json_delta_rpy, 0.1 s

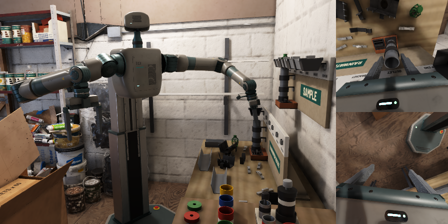R 338 -510 343, 0 0 -100, 0 100 0, 128. L 518 609 220, 16 12 -98, -58 82 0, 64. Base. Camera 1427 -992 640, -73 65 -18, 67 74 -3

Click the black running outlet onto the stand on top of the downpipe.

{"left": {"position": {"x": -2.8, "y": -1.6, "z": 11.7}}}
